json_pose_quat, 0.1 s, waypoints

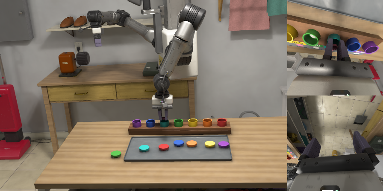R 453 -251 330, 0 0 -100, 0 -100 0, 94. L 217 531 87, 0 0 -100, 96 -29 0, 17. Base. Camera 546 2113 763, -14 -93 -33, -98 18 -8
{"right": {"position": [0.453, -0.251, 0.330], "rotation": [0.000, -1.000, 0.000, 0.000], "gripper": 0.094}, "left": {"position": [0.217, 0.531, 0.087], "rotation": [0.001, 0.804, 0.595, 0.001], "gripper": 0.017}, "base": [0.000, 0.000, 0.000]}

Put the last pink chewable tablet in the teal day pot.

{"left": {"position": [0.216, 0.530, 0.085], "rotation": [0.001, 0.804, 0.594, 0.001], "gripper": 0.012}}
